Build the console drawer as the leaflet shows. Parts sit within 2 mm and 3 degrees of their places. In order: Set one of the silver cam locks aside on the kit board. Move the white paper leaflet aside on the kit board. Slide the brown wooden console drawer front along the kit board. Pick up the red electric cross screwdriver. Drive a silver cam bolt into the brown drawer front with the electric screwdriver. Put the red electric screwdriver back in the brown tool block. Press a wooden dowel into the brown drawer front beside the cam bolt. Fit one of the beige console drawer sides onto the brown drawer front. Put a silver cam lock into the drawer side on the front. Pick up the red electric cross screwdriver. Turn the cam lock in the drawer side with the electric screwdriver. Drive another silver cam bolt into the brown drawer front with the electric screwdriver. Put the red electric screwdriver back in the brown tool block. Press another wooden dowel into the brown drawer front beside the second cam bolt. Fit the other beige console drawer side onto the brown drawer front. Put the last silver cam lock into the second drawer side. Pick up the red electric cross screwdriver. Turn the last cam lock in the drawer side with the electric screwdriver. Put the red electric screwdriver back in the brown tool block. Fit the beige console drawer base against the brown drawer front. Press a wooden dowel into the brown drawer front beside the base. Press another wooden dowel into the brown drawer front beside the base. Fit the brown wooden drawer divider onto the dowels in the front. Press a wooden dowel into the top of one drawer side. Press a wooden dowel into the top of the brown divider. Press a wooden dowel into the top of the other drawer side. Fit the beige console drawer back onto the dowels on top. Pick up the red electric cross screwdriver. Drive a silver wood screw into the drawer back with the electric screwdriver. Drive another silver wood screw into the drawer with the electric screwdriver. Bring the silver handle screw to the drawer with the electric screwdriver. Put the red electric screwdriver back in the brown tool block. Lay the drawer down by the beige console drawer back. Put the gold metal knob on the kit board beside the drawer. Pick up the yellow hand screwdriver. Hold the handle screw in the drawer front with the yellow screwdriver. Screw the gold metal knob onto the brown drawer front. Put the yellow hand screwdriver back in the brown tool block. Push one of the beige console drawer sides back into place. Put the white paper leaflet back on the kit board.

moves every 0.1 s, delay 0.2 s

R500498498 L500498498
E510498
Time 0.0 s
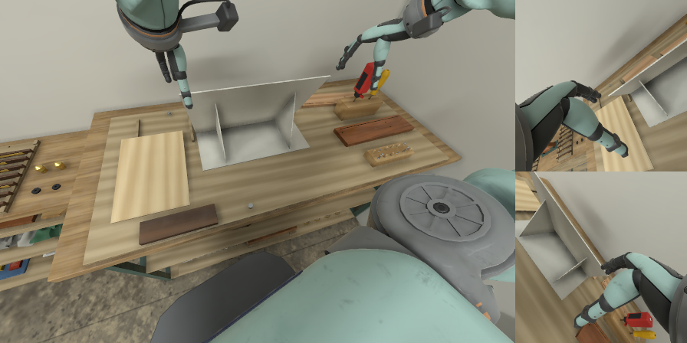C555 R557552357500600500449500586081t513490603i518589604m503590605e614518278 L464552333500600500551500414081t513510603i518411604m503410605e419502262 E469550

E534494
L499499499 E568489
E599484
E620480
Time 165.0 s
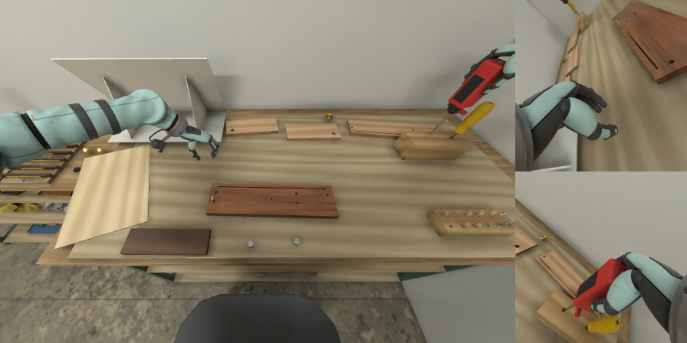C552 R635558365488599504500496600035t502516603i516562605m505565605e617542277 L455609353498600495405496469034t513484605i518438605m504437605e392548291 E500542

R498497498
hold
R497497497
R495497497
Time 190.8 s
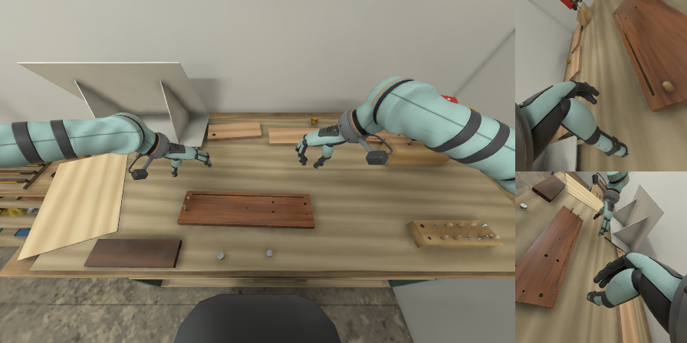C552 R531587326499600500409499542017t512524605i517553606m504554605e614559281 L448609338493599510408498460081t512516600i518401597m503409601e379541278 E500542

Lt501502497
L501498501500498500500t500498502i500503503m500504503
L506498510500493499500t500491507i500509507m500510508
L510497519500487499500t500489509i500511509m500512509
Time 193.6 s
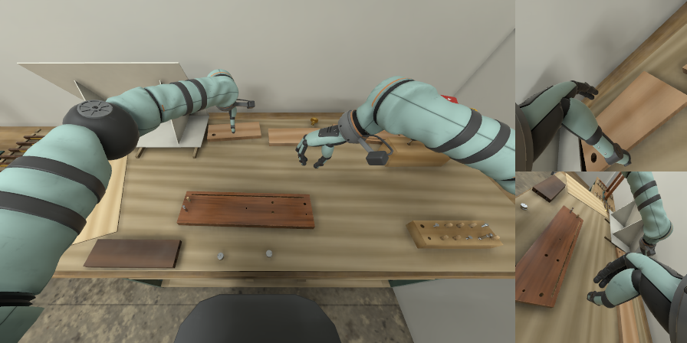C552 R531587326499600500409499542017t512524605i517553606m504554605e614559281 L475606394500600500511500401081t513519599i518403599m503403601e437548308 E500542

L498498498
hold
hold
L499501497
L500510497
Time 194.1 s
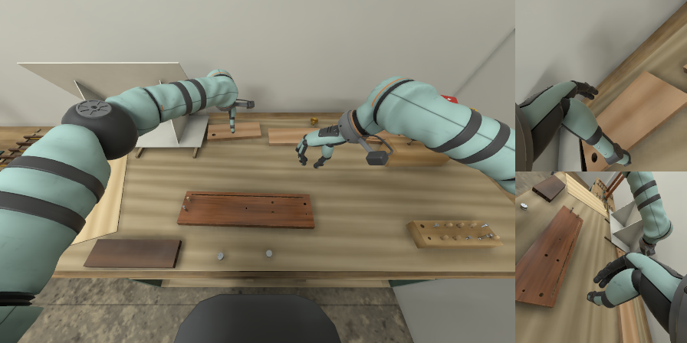C552 R531587326499600500409499542017t512524605i517553606m504554605e614559281 L474606394500600500511500401081t513519599i518403599m503403601e437548308 E500542

L501520497
L500522497
L499519498500500500500
L499510498
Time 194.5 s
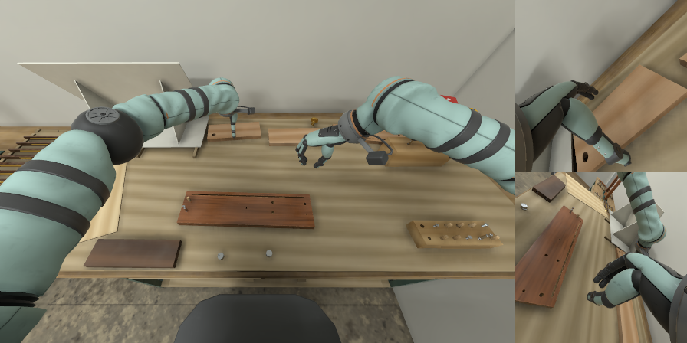C552 R531587326499600500409499542017t512524605i517553606m504554605e614559281 L475614393500600500511500401081t513519599i518403599m503403601e438552308 E500542

hold
hold
hold
hold
Lt500494503i500504503m500505503
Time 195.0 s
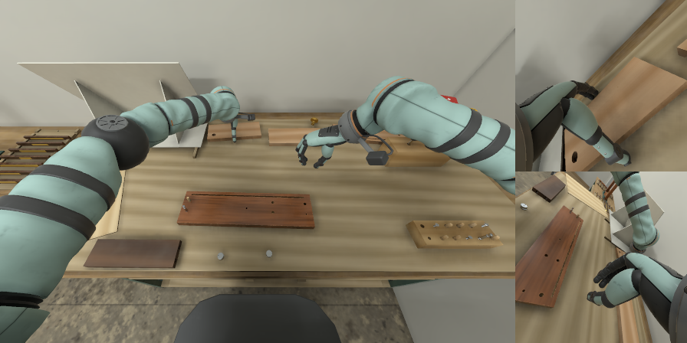C552 R531587326499600500409499542017t512524605i517553606m504554605e614559281 L475617393500600500511500401081t513519599i518403599m503403601e438554308 E500542

Lt500489506i500510506m500511505
Lt500489505i500511505m500511504
Lt500491503i500514503m500511502
Lt500489502i500504501
Lt500495501i500499500m500502500
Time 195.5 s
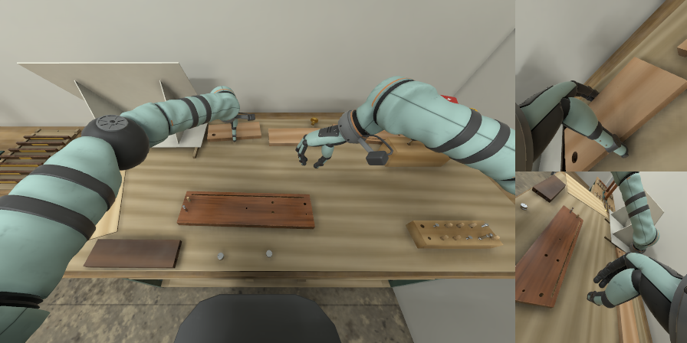C552 R531587326499600500409499542017t512524605i517553606m504554605e614559281 L475616393500600500511500401081t513510603i518413604m504413605e438554308 E500542

Lt500484504i500505502m500505501
Lt500474503i499515503m500509501
Lt500471503i499518503m500511501
Lt501468502i499522504m500516500
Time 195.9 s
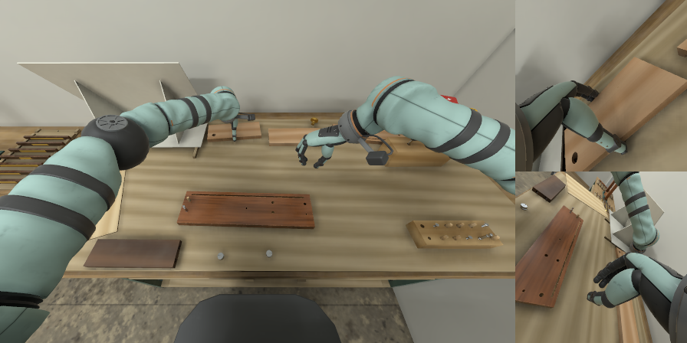C552 R531587326499600500409499542017t512524605i517553606m504554605e614559281 L475616393500600500511500401081t513508604i518412604m503413605e438554308 E500542

hold
hold
L500499495500502500500
L500498492500505500500
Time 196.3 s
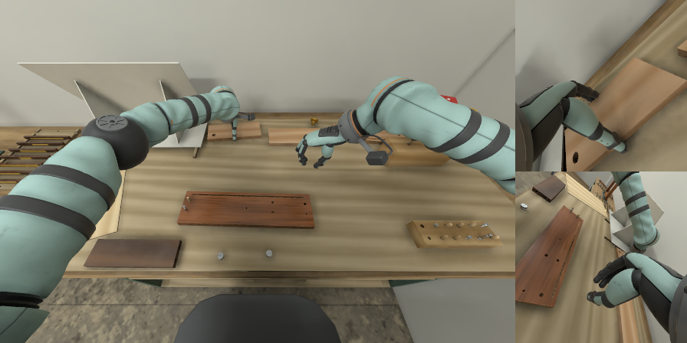C552 R531587326499600500409499542017t512524605i517553606m504554605e614559281 L475616393500600500511500401081t513507604i517413605m503414605e438554308 E500542

L501498488500509500500
L502498484500513500500t498469502e482493499
L502498483500514500500
L501498485500515500500
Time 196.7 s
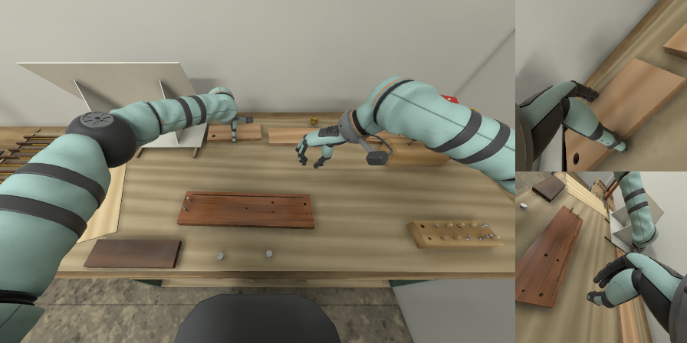C552 R531587326499600500409499542017t512524605i517553606m504554605e614559281 L475616390500600500501500400081t514507604i517412605m503414605e434553307 E500542

L500498488499515500500
L500498489499515500500
L500498490500515500500
L499498490500515500500
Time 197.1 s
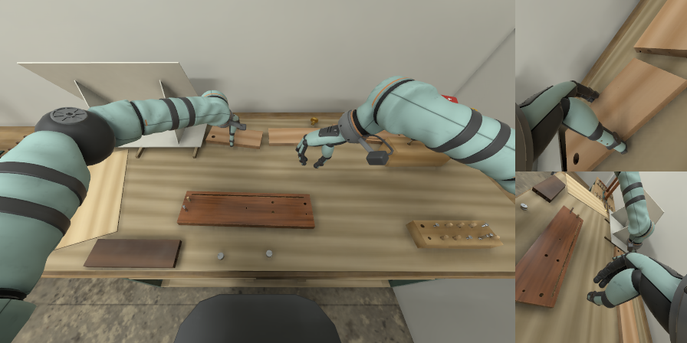C552 R531587326499600500409499542017t512524605i517553606m504554605e614559281 L476616384499600500479500402081t513507604i517413605m503414605e426550307 E500542

L499498490500515499500
L500498490500515499500
L499498490500515500500t498468502i501521503m501514500
L500498491500514500500
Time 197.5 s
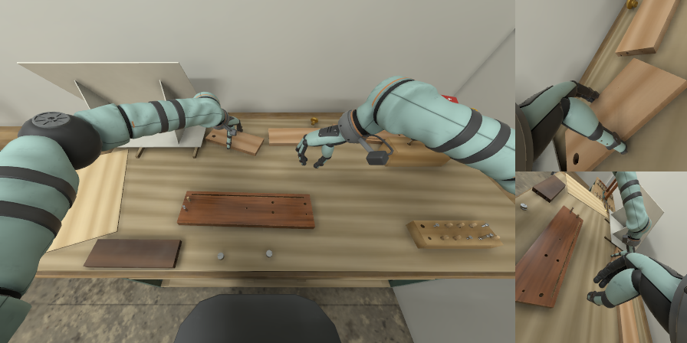C552 R531587326499600500409499542017t512524605i517553606m504554605e614559281 L476616380500600500454500411081t513508604i517413605m503414605e419552305 E500542

L500498491500514500500
L499498491499515500500
L499498491499515500500
L500498491500515500500
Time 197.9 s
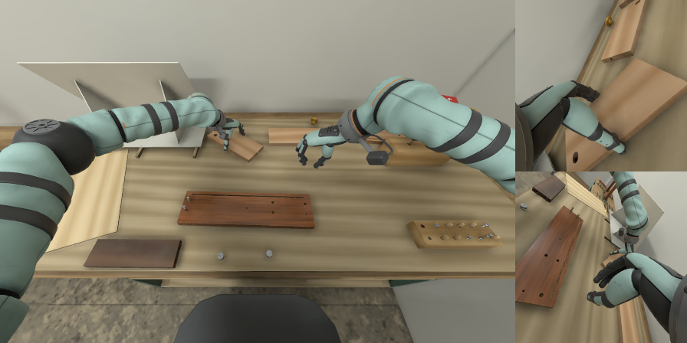C552 R531587326499600500409499542017t512524605i517553606m504554605e614559281 L476616377500600500438500421081t511508604i518414605m504414605e416554304 E500542

L500498490500515500500
L499498490500515500500
L499498491500515500500
L500499491500515500500t501468502
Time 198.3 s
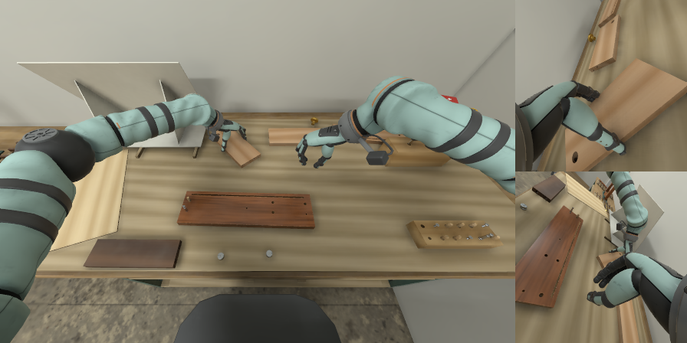C552 R531587326499600500409499542017t512524605i517553606m504554605e614559281 L476616374500600500422500437081t511508604i518414605m504414605e414558303 E500542

L500499491500514500500
L500498491500514501500
L500498491500515501500t502468502i499519503e506503501
L500498491500515500500e506503502
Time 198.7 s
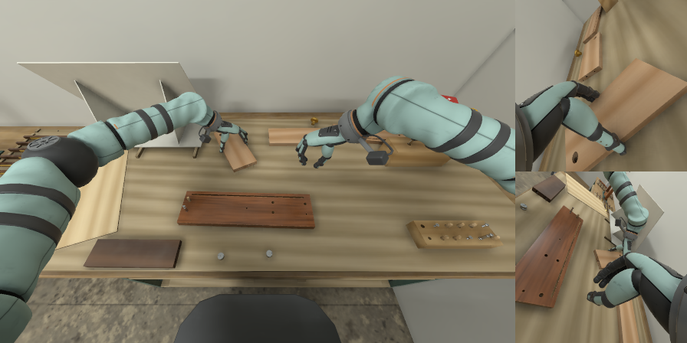C552 R531587326499600500409499542017t512524605i517553606m504554605e614559281 L476616370500600500410500456081t511508604i518414605m504414605e413561302 E500542

L499498491500515500500e506504501
L499498491500515500500
L500498491500515500500
L500499490500514500500
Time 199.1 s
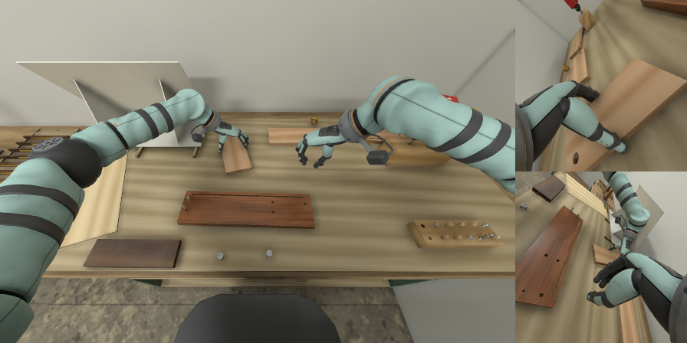C552 R531586326499600500409499542017t512524605i517553606m504554605e614559281 L476616367500600500402500478081t513507604i518413605m503414605e414562303 E500542

L500498491500514500500
L499498491500515501500
L500498491500515501500
L500498491500515500500
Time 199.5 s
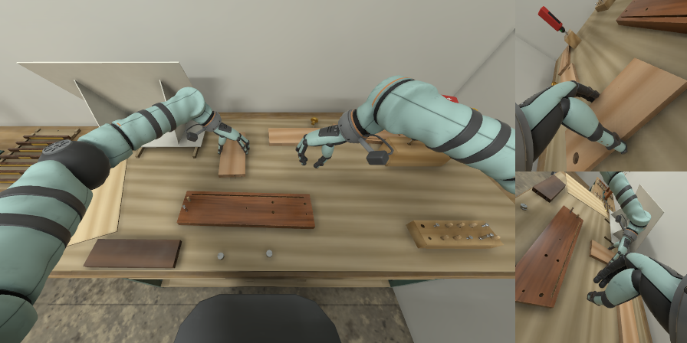C552 R531586326499600500409499542017t512524605i517553606m504554605e614558281 L476616363500600500400500503081t513507604i518413605m503414605e418564303 E500542

L499498491500515500500
L499498490500514500500
L499498490500514500500
L500499491500515500500
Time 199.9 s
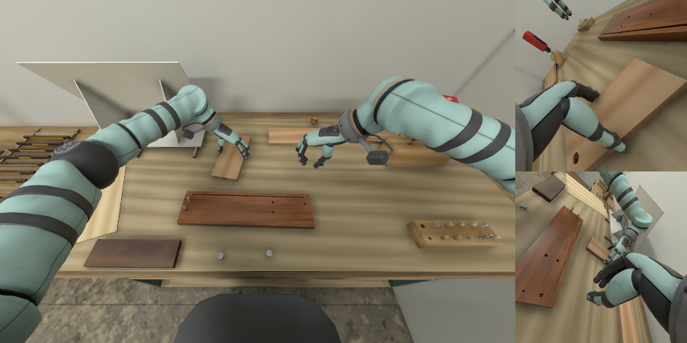C552 R531586326499600500409499542017t512524605i517553606m504554605e614558281 L476616360500600500403500525081t513507604i518413605m503414605e421565304 E500542

L500498491500515501500
L500498490500515501500
L500498490500515500500
L499498491500514500500
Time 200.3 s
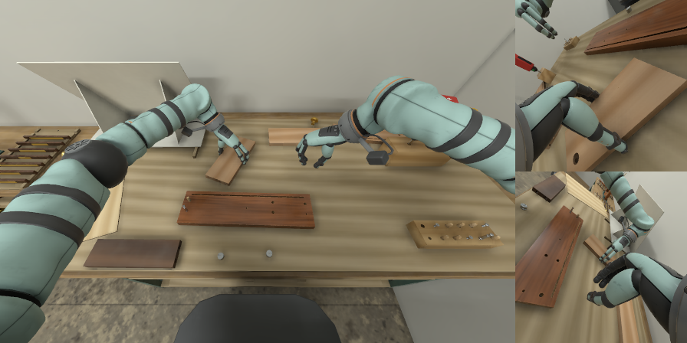C552 R531586326499600500409499542017t512524605i517553606m504554605e614558281 L476616356500600500411500546081t514507604i517413605m503414605e425565305 E500542

L499498491500514500500t498468502m501515500e514505501
L499498491500513500500e514507500
L500499493500509500500
L499498495501506501500
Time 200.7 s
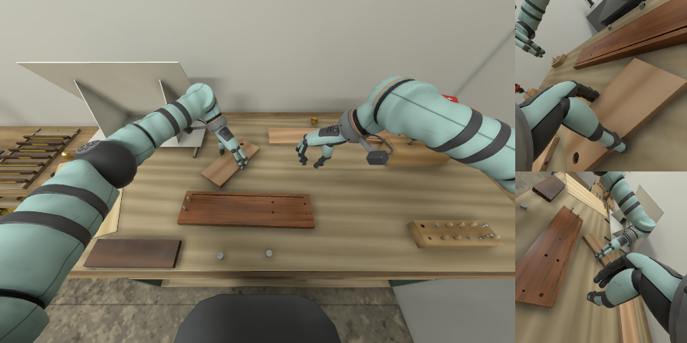C552 R531586326499600500409499542017t512524605i517553606m504554605e614558281 L476616354500600500422501562081t513507604i518413605m504414605e428566305 E500542

L499498497
L499498498500501500500
hold
hold
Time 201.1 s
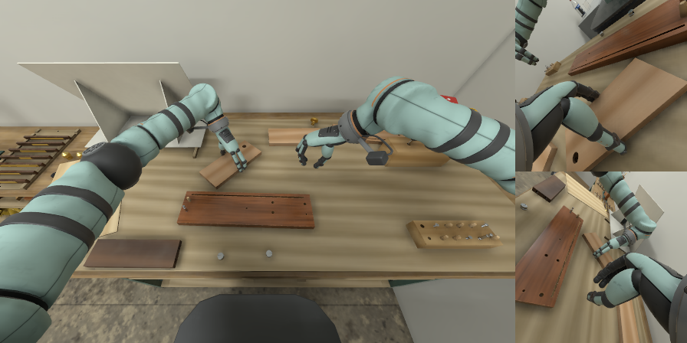C552 R531587326499600500409499542017t512524605i517553606m504554605e614559281 L476616353500600500427500568081t512508604i518414605m504414605e430567305 E500542

Lt501476503i499515503m500511500
Lt500492502i500505501m500504500
Lt500501500i500499500m500499500
Li500499500m500498500
Lt500501500i500498499m500498500
Lt500501500i500498500m500498500
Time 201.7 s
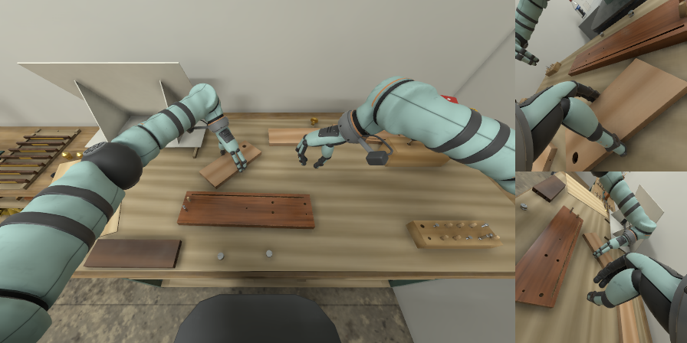C552 R531587326499600500409499542017t512524605i517553606m504554605e614559281 L476616353500600500427500568081t511510603i518413605m504414605e430567305 E500542

Lt500504498i500495497m500495498
Lt501505497i500494496m500495498
Lt501504498i500496498
Lt501501499
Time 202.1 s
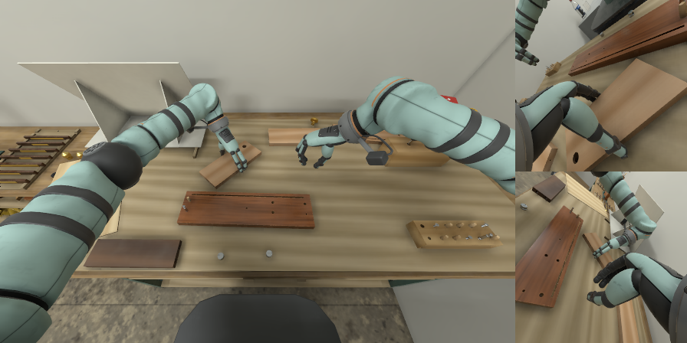C552 R531587326499600500409499542017t512524605i517553606m504554605e614559281 L476616353500600500427500568081t511513602i518408602m504409604e430567305 E500542

hold
Lm499499500
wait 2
L500489498
L500479499
L500474499
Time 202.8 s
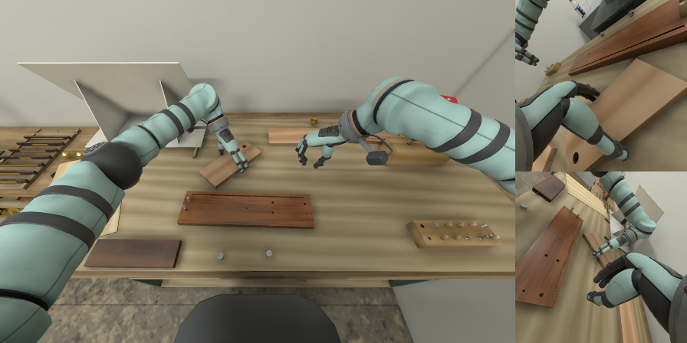C552 R531587326499600500409499542017t512524605i517553606m504554605e614559281 L476616353500600500427500568081t513514601i518407602m503406603e430567305 E500542

L500474498
L499482498
hold
L499498499
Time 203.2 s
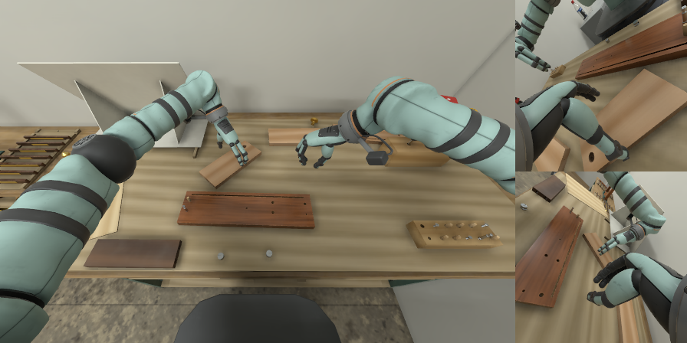C552 R531587326499600500409499542017t512524605i517553606m504554605e614559281 L476606353500600500427500568081t513514601i518407602m503406603e429562306 E500542

hold
hold
Lt500500501i500501501
Lt500499501i500502501m500501500
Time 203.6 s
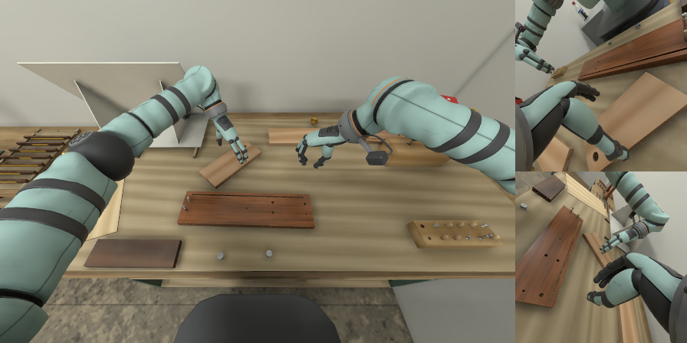C552 R531587326499600500409499542017t512524605i517553606m504554605e614559281 L476605353500600500427500568081t513514601i518407602m503406603e429561306 E500542

Lt500497502i500504502m500503501
Lt500496502m500503502
Lm500503501
Lm500502501
hold
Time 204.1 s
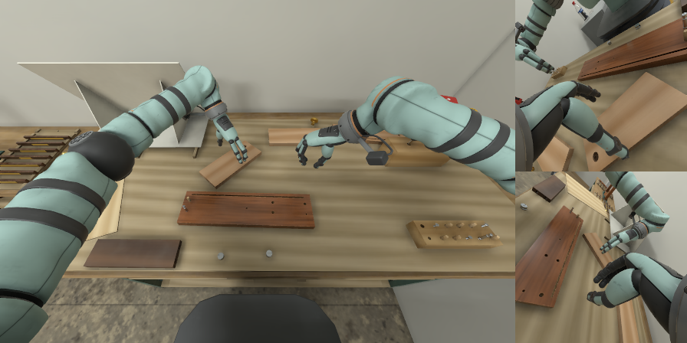C552 R531587326499600500409499542017t512524605i517553606m504554605e614559281 L476605353500600500427500568081t512512603i518410604m503409605e429561306 E500542

hold
Ri501501500
Rt500494501i501510501m500504501
Rt500476501i501529498m499519501
Rt499458494i500541492m500534497
Rt499455486i499542486m500544489
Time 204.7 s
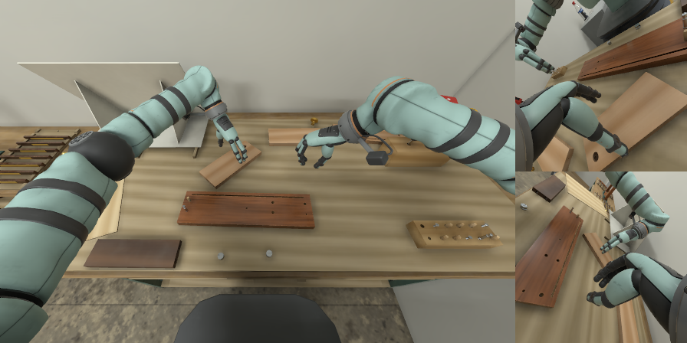C552 R531587326499600500409499542032t512517606i518564606m503560606e614559281 L476605353500600500427500568081t512511603i518410604m503411605e429561306 E500542

Rt500465483i499531485m500537486
hold
Rt501492493m500512493
hold
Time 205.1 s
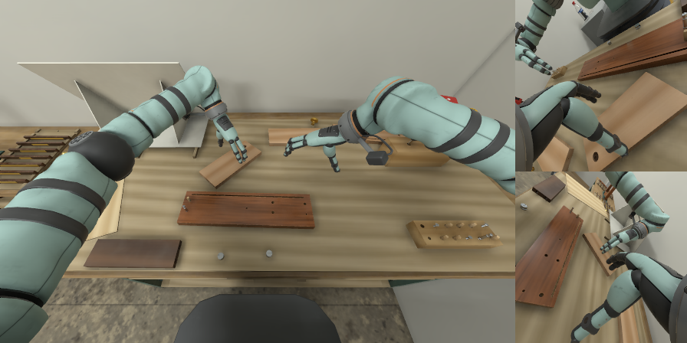C552 R531587326499600500409499542081t512471592i517608591m503605594e614559281 L476605353500600500427500568081t512511603i518410604m503411605e429561306 E500542

L499498498500499501500t500497501i500506501m500503500
L499495498499494503500t500492501i500511501m500508500
L498493498498488506500t500489501i500514501m500512500
L497492498497485507500t500487500i500512500m500512500
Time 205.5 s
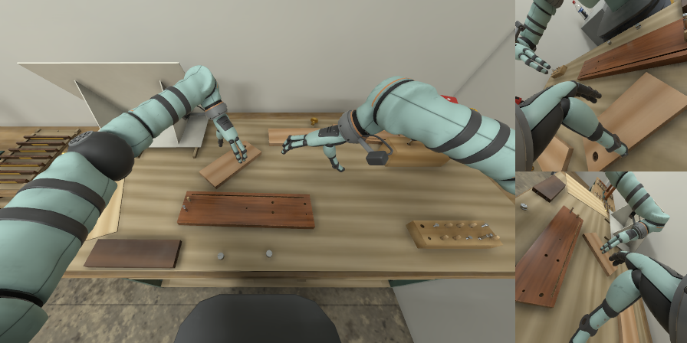C552 R531587326499600500409499542081t513469589i517610590m503610591e614559281 L476604353498600499424499565080t513508604i518417605m503414605e428561306 E500542

L497491498496484508500t500488500i500512500m500512500
L497491498496484508500t500488500i500505500m500512500
L497492498497484508500t500494500i500505500m500505500
L497492499497484507500t500495500m500504500
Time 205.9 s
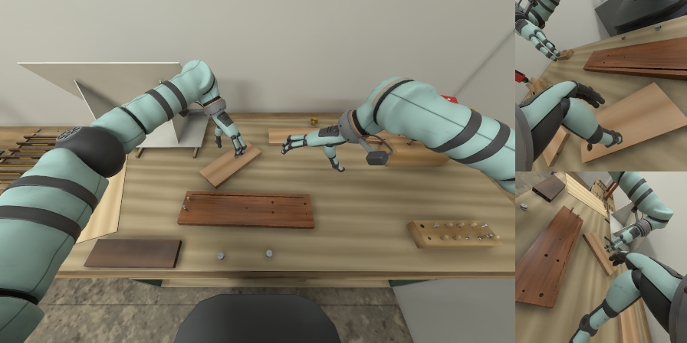C552 R531587326499600500409499542081t513469589i517610590m503610591e614559281 L475601353488599493413493548053t513494604i518430605m503427605e426559306 E500542

L497492499497484507500t500494500i500506500
L497493498496483507500t500499500i500501500m500502500
L497493498496484507500t500494499i500505499m500503499
L497493498497484507500t500501500i500499500m500501500
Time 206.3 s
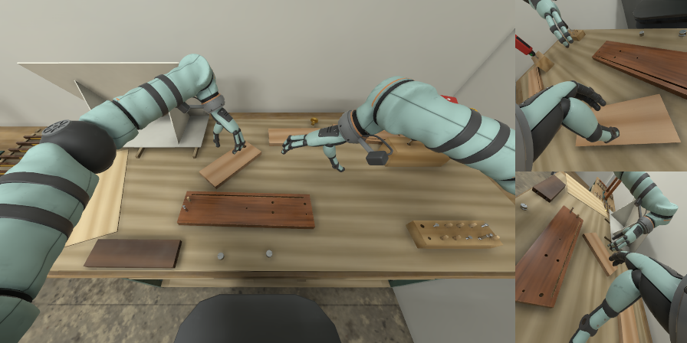C552 R531587326499600500409499542081t513469589i517610590m503610591e614559281 L474599352479597484405484526041t513487605i518435605m503432605e423555306 E500542

L498493498497484506500i500498500
L498494498497483506500
L497494498497483506500
L497494498497483505500
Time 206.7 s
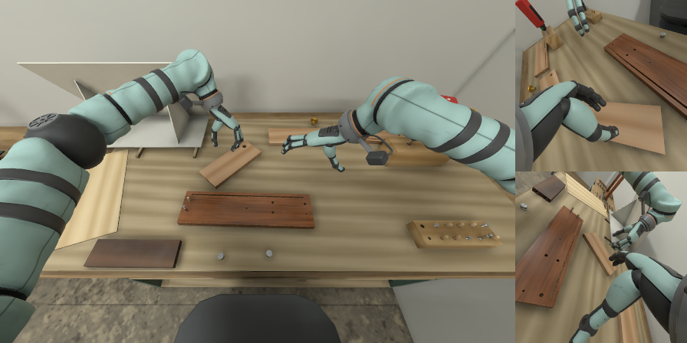C552 R531587326499600500409499542081t513469589i517610590m503610591e614559281 L473596352475593473403475503040t513487604i518434605m503434605e421552306 E500542

L498494498497483505500
L497495498497483505500
L497495498497483504500
L497496498497483504500
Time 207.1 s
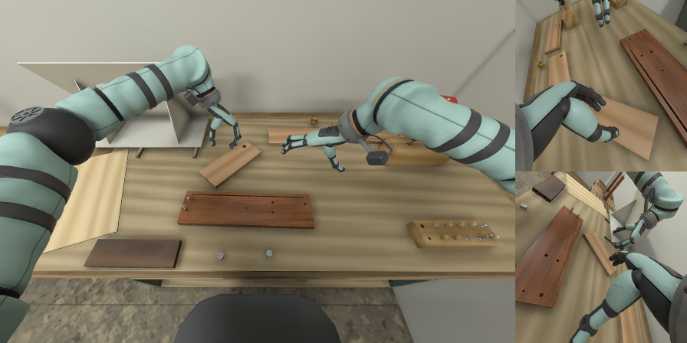C552 R531587326499600500409499542081t513469589i517610590m503610591e614559281 L472594351476589462408466479041t513487604i518433605m503433605e419549305 E500542

L498496499497483504500
L498496499497482504500
L497496498497482504500
L497497498497483503500
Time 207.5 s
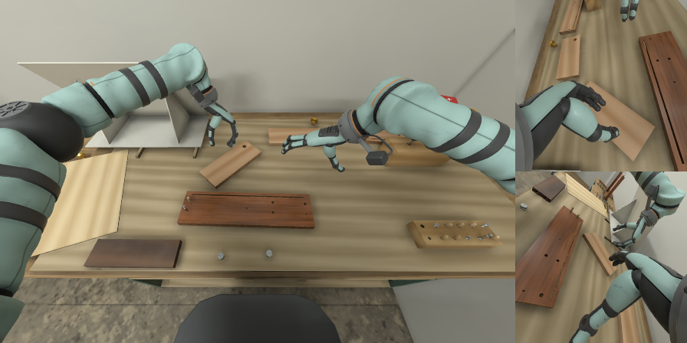C552 R531587326499600500409499542081t513469589i517610590m503610591e614559281 L471593351482586452419459458041t513487604i518433605m503433605e416546304 E500542

L496497499497483503500
L496497499497482502500
L496498499497482502500
L496498499497483502500
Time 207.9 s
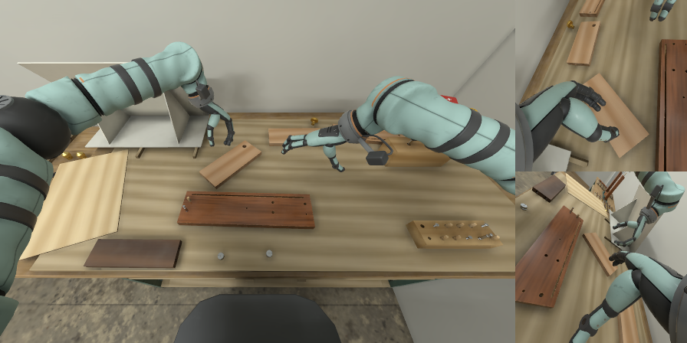C552 R531587326499600500409499542081t513469589i517610590m503610591e614559281 L470592350492583444436453440041t513487604i518433605m503433605e414544303 E500542

L497498498497483502500
L496497499498482502500
R498499500t500502502i500498502m500497502 L496498499498482502500
R489502505500502500500t500508507i500492507m500491507 L495499499497482501500
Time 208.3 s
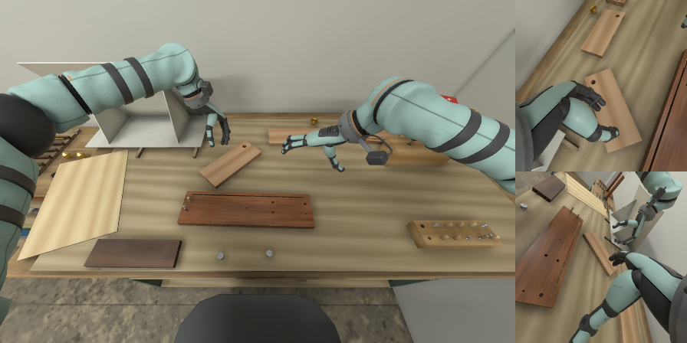C552 R531587326499600500409499542081t513469589i517610590m503610591e614559281 L469592350505580440455448427041t513487604i518433605m503433605e410542302 E500542

R478506510500504500500t500511509i500488509m500488509 L495499499497482501500
R468510516501506500500t500510507i500491506m500492506 L495499500497482501500
R463512520501507500500i500494504m500495504 L494498500497483500500e496493497
R460513521501507501500t500498499i500498501m500500499 L494499499497483500500
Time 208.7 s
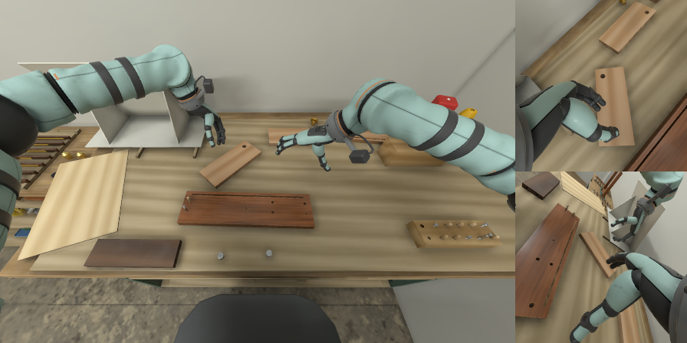C552 R524589330499600500411499546081t512477596i517601597m503601598e610560285 L468592350520577440478444420041t513487604i518433605m503433605e407539300 E500542

R458513521501507501500t500494496m500498501 L494499499497482500500
R458513521501507500500t500499500i500499501 L494499499497482500500
R459513522501508500500t500503501 L493499500497482499500
R459514522502508501500 L494499499497482499500
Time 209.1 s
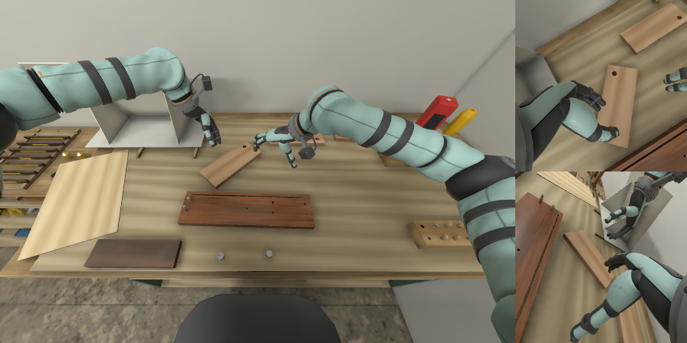C552 R507596339499600500417499555081t513476596i517598599m503599600e595565296 L466592351536575444500440420041t513487604i518433605m503433605e404536298 E500542

R459514521502508501500t500503501 L493499499497483499500
R462512520501507501500t500502501i500497501m500498501 L493499499497483499500
R467511517501506501500t500499500i501500500m500501500 L494500499497483499500
R480505510t500500501m500501500 L497499498498490500500
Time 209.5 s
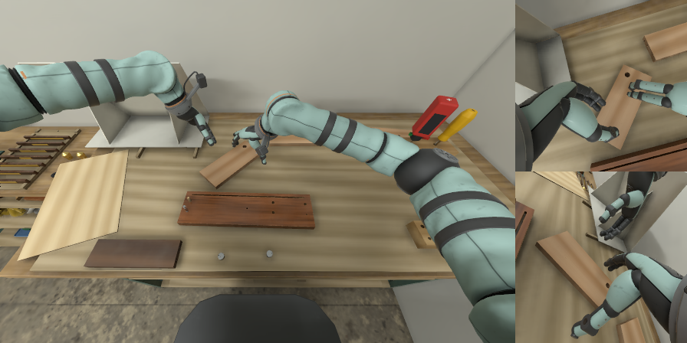C552 R489602349499600500424499564081t513481598i517597600m503598601e576568303 L464592351552571452520436426041t513487604i518433605m503433605e401534296 E500542

hold
Rt500501500
hold
R501499499 L501499499
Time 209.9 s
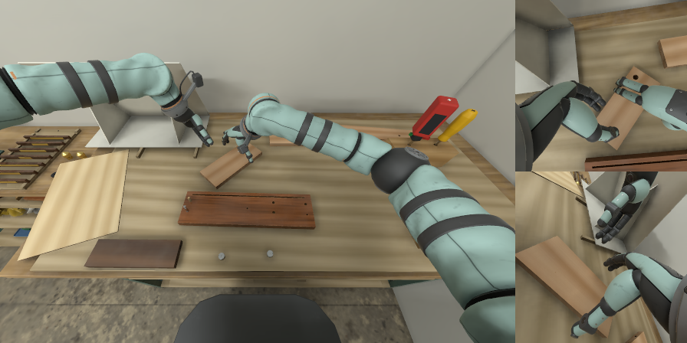C552 R482605353498600501426498567081t513481599i518597600m503598601e566570305 L463592351557570458529434431041t513487604i518433605m503433605e399533294 E500542

R500499499
L501499500
hold
hold
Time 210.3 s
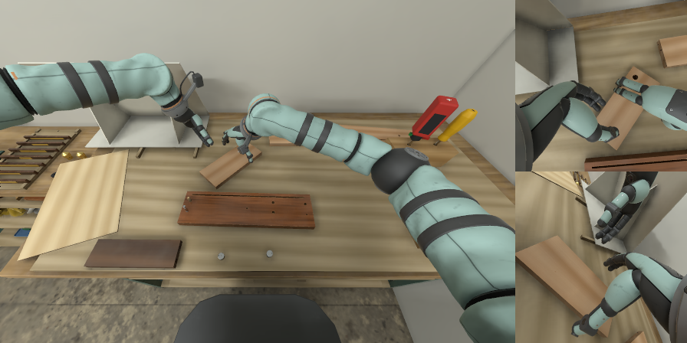C552 R482605353498600502426498567081t513482599i518597600m503598601e566570305 L463592352557570457529434430041t513487604i518433605m503433605e399533294 E500542

hold
R494501502500502500500 L498499499499492499500
R489503506500503500500 L495500499498484498500
R492501504 L492500499497482498500
R497499500 L492499499497482499500
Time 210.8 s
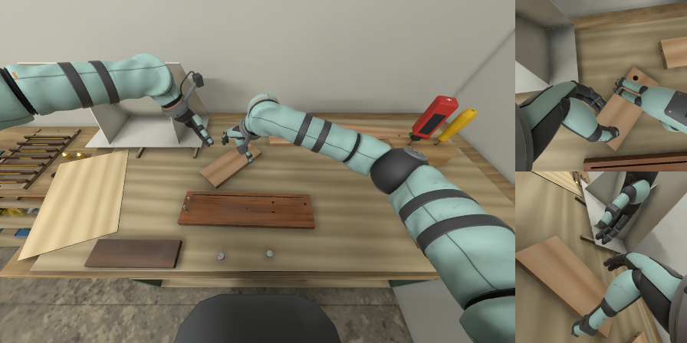C552 R480605354498600501427498568081t513482599i518597600m503598601e564570305 L462593352560569460532434432041t513487604i518433605m503433605e398533294 E500542

L493499498497482499500
L495500498497483498500
L495500499497486498500
L496499499498489499500
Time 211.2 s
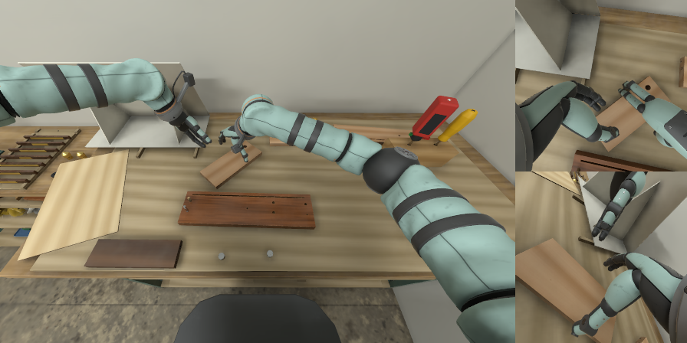C552 R478606355498600501428498569081t513482599i518597600m503598601e562570305 L459593352571566475547430447041t513487604i518433605m503433605e396531291 E500542

L498498499499493500500
Le503498502
hold
hold
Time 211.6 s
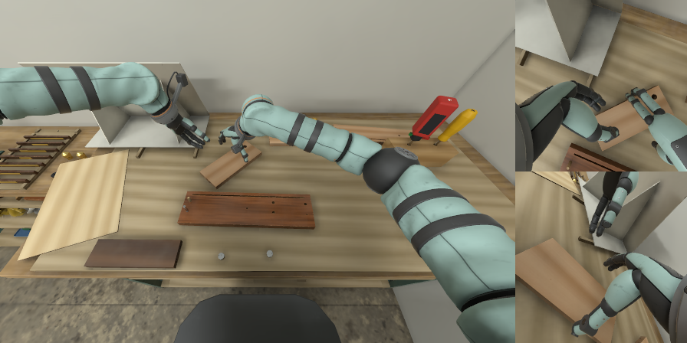C552 R478606355498600501428498569081t513482599i518597600m503598601e562570305 L458593353575564486554427458041t513487604i518433605m503433605e394530290 E500542

hold
hold
R501498499 L501498498
R502498499
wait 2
